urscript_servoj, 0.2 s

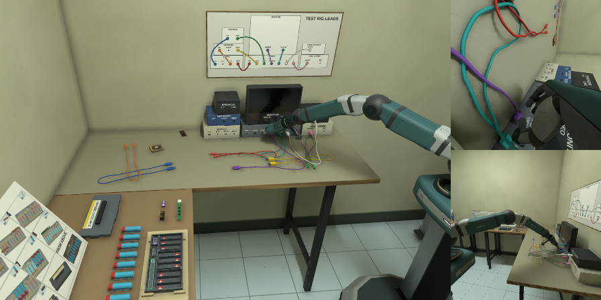R joints 55 69 53 6 -67, 513 -684 859, -17 -72 -67, 99 -12 -12, 16, tips 17 25 107, 17 69 108, 6 43 74. Torso joints 606. Base. Camera 947 757 1633, -11 -85 -51, -99 12 2
servoj([0.9554, 1.1999, 0.9203, 0.1082, -1.1739])
rq_move(213)
set_thumb([0.017, 0.025, 0.107])
set_index([0.017, 0.069, 0.108])
set_middle([0.006, 0.043, 0.074])
set_torso([0.606])
set_base([0.000, 0.000, 0.0000])

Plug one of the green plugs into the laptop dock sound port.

servoj([0.9425, 1.0380, 1.1234, 0.1051, -1.0236])
rq_move(208)
set_thumb([0.017, 0.024, 0.107])
set_index([0.017, 0.070, 0.108])
set_middle([0.006, 0.043, 0.075])
set_base([0.000, 0.000, -0.0002])
